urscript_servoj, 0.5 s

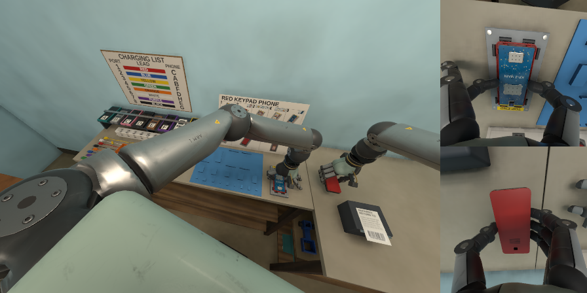R joints 96 28 -126 66 -60 17 27, 648 -281 63, 1 0 -100, -24 97 0, 50, tips 0 -35 145, 23 33 146, 0 33 146, -23 33 146. L joints 83 -11 -112 53 -69 6 81, 561 -73 16, 0 0 -100, -25 97 0, 44, tips 0 31 129, 23 -96 135, 0 -30 130, -23 -100 132. Torso joints 766. Base. Head 27 50. Camera 131 38 688, 57 29 -77, 45 -89 0
servoj([1.6710, 0.4850, -2.1973, 1.1554, -1.0496, 0.2953, 0.4794]) # right
rq_move(155) # right
set_thumb([0.000, -0.035, 0.145]) # right
set_index([0.023, 0.033, 0.146]) # right
set_middle([0.000, 0.033, 0.146]) # right
set_ring([-0.023, 0.033, 0.146]) # right
servoj([1.4429, -0.1839, -1.9537, 0.9311, -1.2077, 0.1008, 1.4135]) # left
rq_move(166) # left
set_thumb([0.000, 0.031, 0.129]) # left
set_index([0.023, -0.096, 0.135]) # left
set_middle([0.000, -0.030, 0.130]) # left
set_ring([-0.023, -0.100, 0.132]) # left
set_torso([0.766])
set_base([0.000, 0.000, 0.0000])
set_head([0.4658, 0.8731])

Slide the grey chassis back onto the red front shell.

servoj([1.6717, 0.4856, -2.1972, 1.1564, -1.0499, 0.2949, 0.4797]) # right
rq_move(184) # right
set_thumb([0.000, -0.002, 0.134]) # right
set_index([0.023, 0.014, 0.141]) # right
set_middle([0.000, 0.014, 0.141]) # right
set_ring([-0.023, 0.015, 0.141]) # right
servoj([1.4512, -0.1763, -1.9453, 0.9483, -1.2147, 0.0977, 1.4204]) # left
rq_move(158) # left
set_thumb([0.000, 0.034, 0.129]) # left
set_index([0.023, -0.104, 0.128]) # left
set_middle([0.000, -0.031, 0.130]) # left
set_ring([-0.023, -0.102, 0.129]) # left
set_base([0.000, 0.000, -0.0003])
set_head([0.4647, 0.8720])
